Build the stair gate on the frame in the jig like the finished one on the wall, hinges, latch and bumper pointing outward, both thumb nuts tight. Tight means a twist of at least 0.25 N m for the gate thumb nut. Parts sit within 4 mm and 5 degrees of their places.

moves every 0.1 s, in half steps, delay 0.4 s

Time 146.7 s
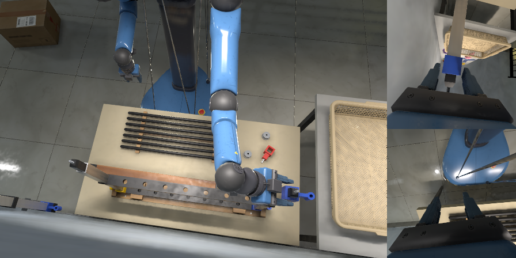C570 R417822434501600507600500493054e422751509 L563707273581557489514500599053e519714348

L498562528529540507500
L511576534530544508500
L520582538530546508500
L531586543529548507500
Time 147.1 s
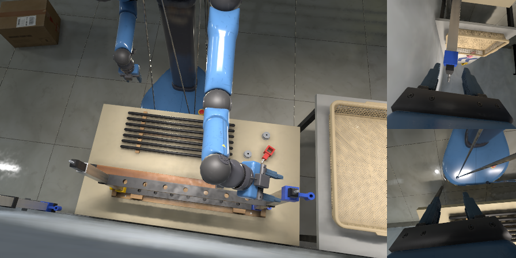C570 R417822434501600507600500493054e422751509 L555704276578560484526491596053e516719350

L539592546529548507500
L545596547528548509500
L550598548525548510500
L551598549522546510500
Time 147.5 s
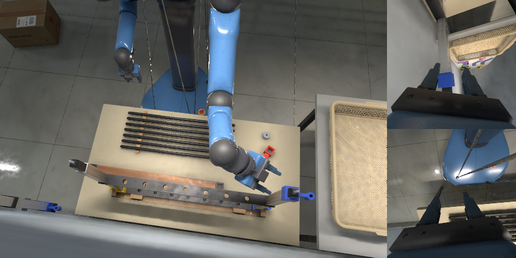C570 R417822434501600507600500493054e422751509 L558722284567570474558473577053e523737360

L549598550521544512500
L547600548520544513500
L544602549516542516500
L543604548512540518500
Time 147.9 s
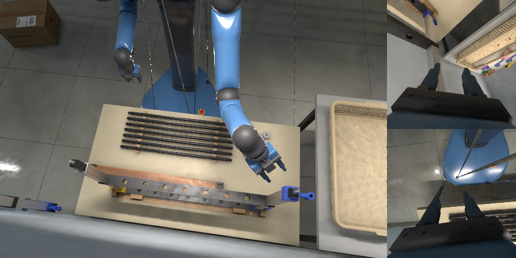C570 R417822434501600507600500493054e422751509 L568744295550580467584466543053e533752375

L540606548510540521500
L534606549508538524500
L530606549503538524500
L527606549498536525500
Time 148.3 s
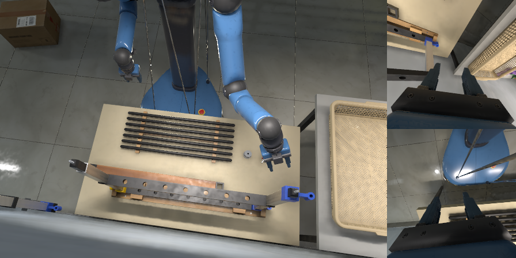C570 R417822434501600507600500493054e422751509 L578766306529589465596472508053e541761390

L523604552494534527500
L519602554488532525500
L518600556483530522500
L519600558478526522500
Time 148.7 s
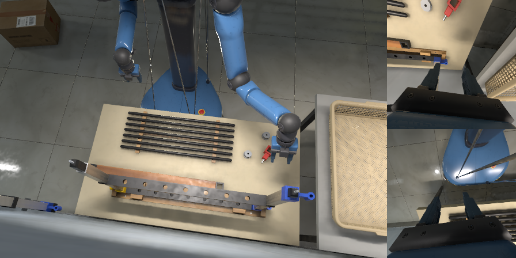C570 R417822434501600507600500493054e422751509 L586791317501593464597490478053e546766402

L518596560475522519500
L516588562472520513500
L516578559474516507500
L511560548481510504500
